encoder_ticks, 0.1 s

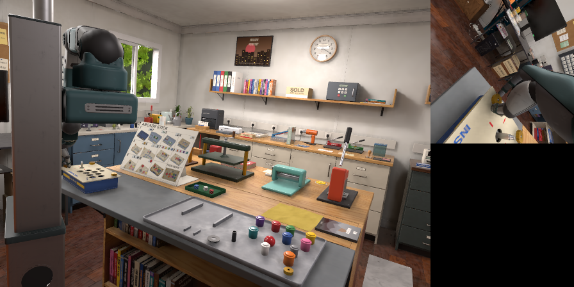R joints -90 74 88 -23 -25, 60 610 76, 26 12 -96, -34 94 3, 10, tips 15 28 125, 15 64 126, 6 43 74. Torso joints 860. Base. Camera -138 -836 452, 58 80 -16, 82 -57 9
1023,2888,3049,1784,1762,10,15,28,125,15,64,126,6,43,74,860,0,0,2048

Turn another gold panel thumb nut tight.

1024,2889,3049,1781,1769,0,18,50,118,19,43,118,6,43,71,860,0,0,2048
